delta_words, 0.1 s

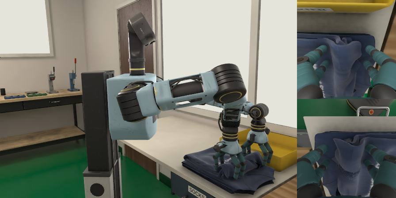R 320 458 907, 0 100 0, -56 -1 83, 76, tips 19 -46 131, 19 46 131, -19 46 131, -19 -46 131. L 484 458 1014, 0 100 0, 56 0 -83, 76, tips 19 46 131, 19 -46 131, -19 -46 131, -19 47 131. Base. Camera 532, -1 16 99, 100 3 0

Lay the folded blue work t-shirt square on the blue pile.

R right 3 down 1 near 3 open 1t500500500i500500500m500500501r500500500 L right 2 down 1 near 3 tipaway 0 close 1t500501500i500500500m500500500r500500500 B500500500
